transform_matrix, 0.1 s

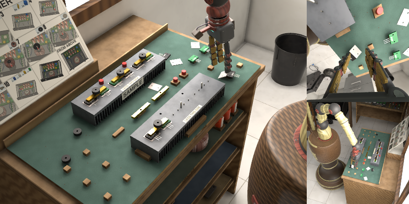R 88 -502 67, -18 -3 -98, 19 -98 0, 48. Base. Camera 616 502 890, -20 -72 -67, -96 28 -2
matrix: 0.965 0.191 -0.180 0.088 0.189 -0.982 -0.030 -0.502 -0.183 -0.005 -0.983 0.067; gripper: 0.048
base: 0.000 0.000 0.000

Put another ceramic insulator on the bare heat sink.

matrix: 0.938 -0.154 -0.309 0.087 -0.144 -0.988 0.054 -0.501 -0.314 -0.006 -0.949 0.066
